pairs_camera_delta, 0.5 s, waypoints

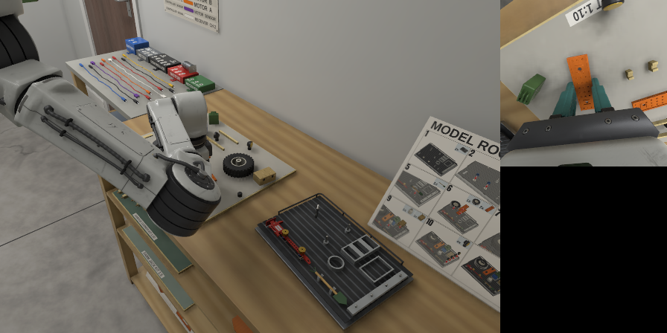R -150 38 979, -3 80 60, -47 -54 70, 31. Base. Camera 649, 3 -80 -60

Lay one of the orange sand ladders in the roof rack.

position x=+8 y=-39 z=-34 grip=-11 | base forward=+0 left=+0 turn_left=+0.0
